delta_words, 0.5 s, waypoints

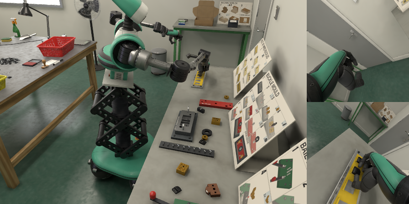R 329 719 1578, 0 100 0, 24 -1 97, 14, tips 17 27 107, 17 67 108, 6 44 73, -10 42 64, -22 39 58. L 193 602 1972, 35 90 27, -91 39 -12, 14, tips 17 -27 106, 17 -67 108, 6 -44 74, -10 -40 66, -21 -39 60. Base. Camera 731, 0 51 86, 100 1 0

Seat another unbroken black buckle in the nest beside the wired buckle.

R up 9 near 1 close 1t500500500i500500499m500500500r500500501l500500500 L right 0 open 1t499499500i500499500m500500499r500500500l500500500 B500500500
